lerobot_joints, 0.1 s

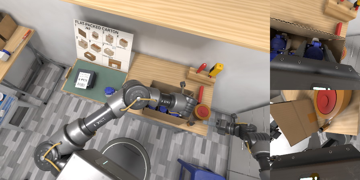R joints 96 46 -127 75 -26 55 -46, 575 -294 128, -9 76 -64, 7 -64 -77, 0. L joints 104 -20 -121 63 -62 0 10, 633 -91 160, 46 1 -89, 23 -97 10, 54. Torso joints 761. Base. Camera 256 17 1046, 29 17 -94, 51 -86 1
{"right_j1.pos": 95.9, "right_j2.pos": 46.2, "right_j3.pos": -127.1, "right_j4.pos": 74.8, "right_j5.pos": -25.9, "right_j6.pos": 55.1, "right_j7.pos": -45.5, "right_grip.pos": 0, "left_j1.pos": 103.8, "left_j2.pos": -19.9, "left_j3.pos": -120.8, "left_j4.pos": 62.7, "left_j5.pos": -61.9, "left_j6.pos": 0.1, "left_j7.pos": 10.5, "left_grip.pos": 49, "t1.pos": 760.7, "forward.pos": 0.0, "left.pos": 0.0, "turn_left.pos": 0.0}

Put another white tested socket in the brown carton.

{"right_j1.pos": 95.9, "right_j2.pos": 46.1, "right_j3.pos": -127.1, "right_j4.pos": 74.7, "right_j5.pos": -25.9, "right_j6.pos": 55.1, "right_j7.pos": -45.5, "right_grip.pos": 0, "left_j1.pos": 94.1, "left_j2.pos": -19.7, "left_j3.pos": -117.1, "left_j4.pos": 56.9, "left_j5.pos": -63.4, "left_j6.pos": -8.6, "left_j7.pos": 4.3, "left_grip.pos": 40, "t1.pos": 760.5, "forward.pos": -0.2, "left.pos": 0.0, "turn_left.pos": 0.0}
